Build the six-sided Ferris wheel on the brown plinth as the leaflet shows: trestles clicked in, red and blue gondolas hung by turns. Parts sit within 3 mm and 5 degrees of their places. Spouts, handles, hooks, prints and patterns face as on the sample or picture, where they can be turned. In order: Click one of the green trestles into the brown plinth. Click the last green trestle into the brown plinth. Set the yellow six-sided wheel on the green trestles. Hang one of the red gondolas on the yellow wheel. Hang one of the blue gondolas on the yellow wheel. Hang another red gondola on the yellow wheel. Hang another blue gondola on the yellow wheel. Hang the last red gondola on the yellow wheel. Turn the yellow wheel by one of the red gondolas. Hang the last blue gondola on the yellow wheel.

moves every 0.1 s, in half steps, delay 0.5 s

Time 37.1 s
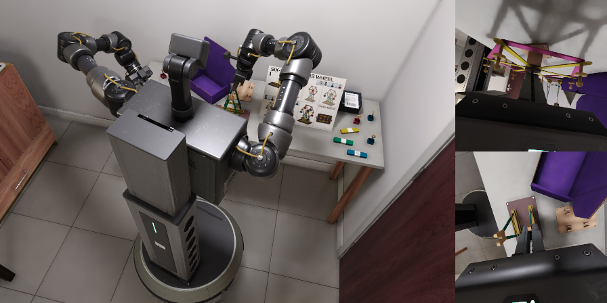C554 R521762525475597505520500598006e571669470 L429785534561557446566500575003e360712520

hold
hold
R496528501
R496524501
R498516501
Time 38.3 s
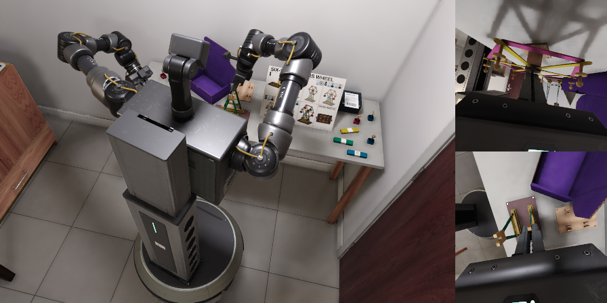C554 R521762525475597506520500598006e571669471 L429785534561557446566500575003e360712520

R500498500500500500524
hold
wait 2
R502498499 L502498499
R502494499 L502494499
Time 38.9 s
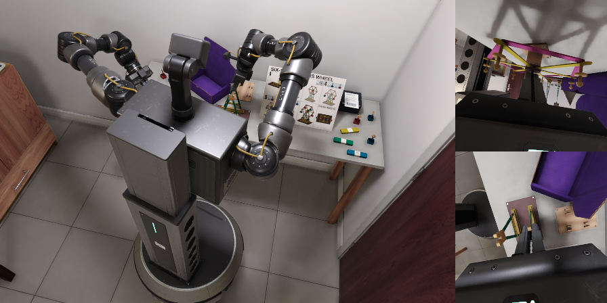C554 R521762525475597505520500598006e571669470 L429785534561557446566500575003e360712520

R504484499 L500486500
R508470497 L500472500
R517458494500502500500 L502460499
R530452490500504500500 L504450499500502500500
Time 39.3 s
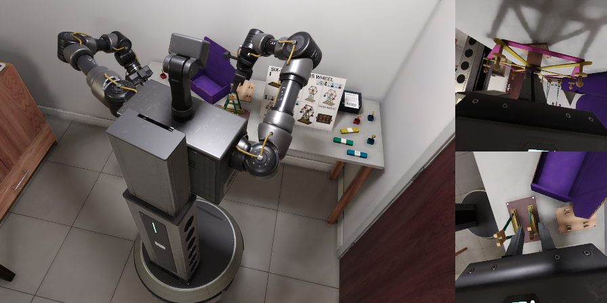C554 R521762525475597505520500598030e571669470 L429785534561557446566500575003e360712520

R546460487499514498500 L511448496505504503500
R564470483499528496500 L525448494512508504500
R578484476498542494500e549478458 L544452492524512509500
R592490473500554494500 L561454492536520513500
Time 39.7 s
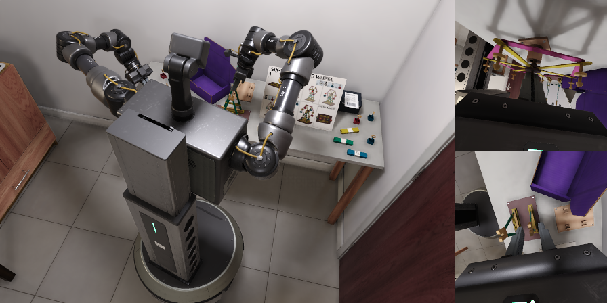C554 R522757525475597505520500598030e571667469 L429782535562557446566500575003e360711520

R604494469500562494500 L575452492547526516500
R609498468502566493500 L585450495554528518500e548448537
R615500466503568495500 L594448496556528517500e568436545
R615502466505566496500 L598448497554528518500
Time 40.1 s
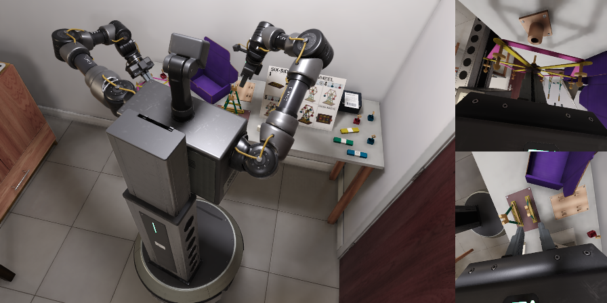C554 R532750522477597508533500594030e577662463 L432772534558562447569497572003e358708518

R619502466508566497500 L599450494554530518500
R618502469508566497500e557504439 L601454493553528518500
R619504471510566499500e554506440 L602456489552528516500e639398531
R618506473511564501500e552512440 L598458484547526516500e645382511
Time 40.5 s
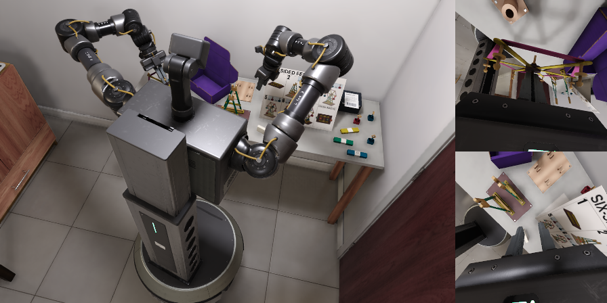C554 R553749516487598517569497572030e590659453 L447762533542583463581484556003e364701523

R618508475514564504500e554520440 L594458479547524514500e652382489
R617510478516564503500e556536441 L595460475545522514500e661384471
R616514482518564504500e557550445 L595462470545524514500e667390450
R616518487519564506500 L594464466547526516500e671392424
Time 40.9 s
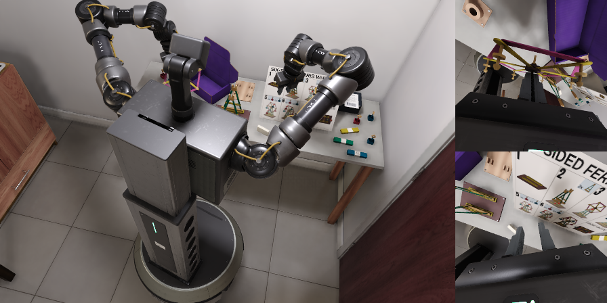C554 R576749510498597525594493533030e603660441 L467753531526596490592478531003e384686533

R614520489522562508500e547556451 L586468467547526516500e663410407
R614522494522562508500e542560454 L574472469547524516500e652428399
R615524497524562509500 L561484475542522513500e633448399
R615530504527560510500 L551504483533518510500e611472414
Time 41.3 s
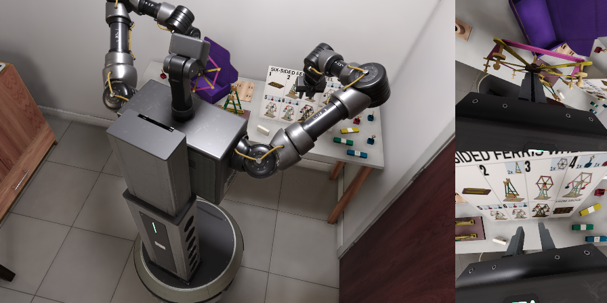C554 R600751505509594533599495489030e614664429 L486744527516597518598482509003e414663532

R614532508529560511500 L543522490521512506500
R614536512530558513500 L540536493
R613538517532556514500 L538544494503502501500
R611542522534556514500 L538548494
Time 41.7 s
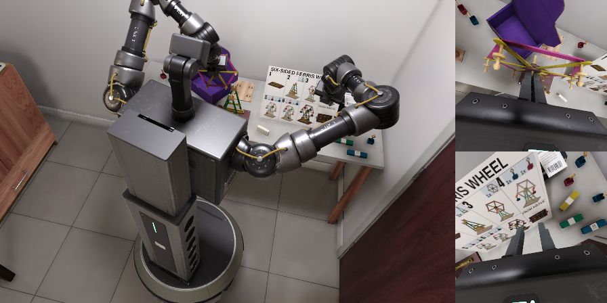C554 R623755503520589540585505448030e624676419 L503738521511588546599494487003e447644516

R609544524537556515500 L537546492
R602546527537552517500 L534540493
R595546531537550517500 L525530494
R585546535537548517500 L516518497
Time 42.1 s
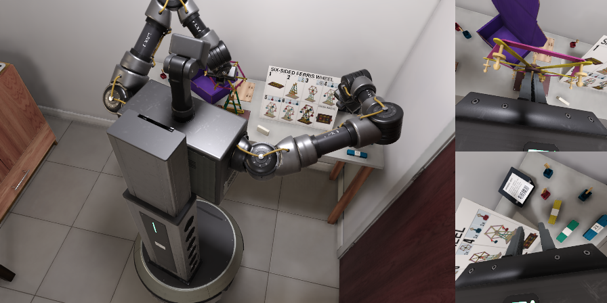C554 R646762504530583547556524421030e629686413 L512743519512582556598500480003e466643504

R569542536534542514500
R554538535529532511500e489546537 L500502500
R537530534524524509500
R525524530516514505500
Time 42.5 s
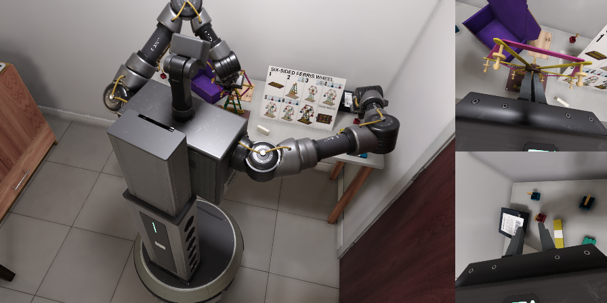C554 R668772509540575553520549415030e631698413 L519752517511582556598500480003e476650503

R514518523509508503500
R509510514
R503504508
hold
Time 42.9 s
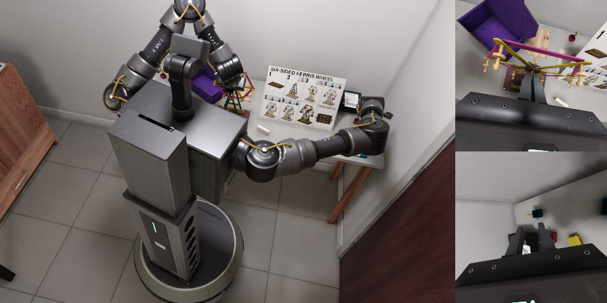C554 R682780515548568556492567426030e630709419 L521753517512582556598500480003e479653503

hold
hold
hold
hold
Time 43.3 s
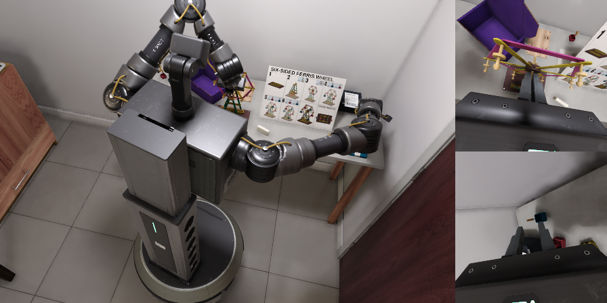C554 R685784518549566557486571430030e628714424 L520754517512582556598500480003e479653503

L497500499
hold
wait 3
L500502500
L499508498
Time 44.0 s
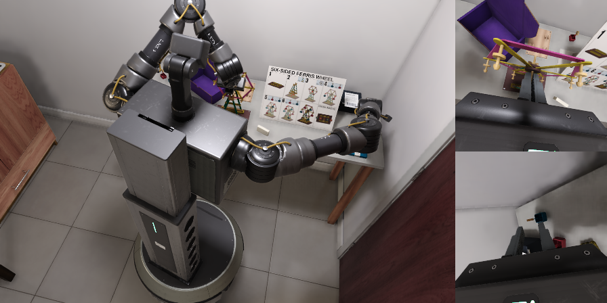C554 R685784519549566557487571430030e628715425 L520754517512582556598500480003e479653503

L499514498
L499518498
L500520500
L500520500
L498518501
L497512499
hold
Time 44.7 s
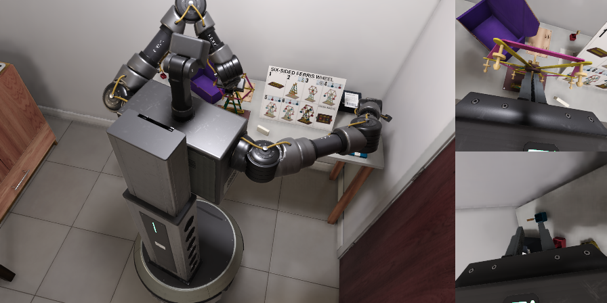C554 R685784519549566557487571430030e628715425 L520755516512582556598500480003e480654503

hold
L498500501
hold
hold
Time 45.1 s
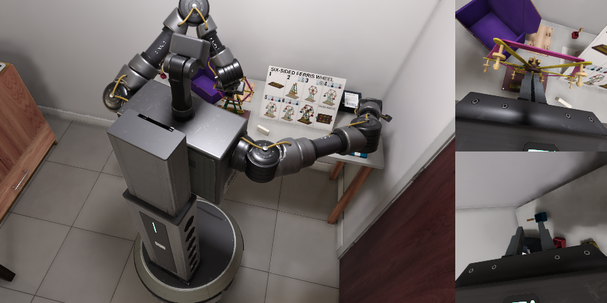C554 R685784519549566557487571430030e628715425 L520759517512582556598500480003e482657504

L498500501500500500519
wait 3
L501498497
L501496496e503492489
R499498498 L499486490
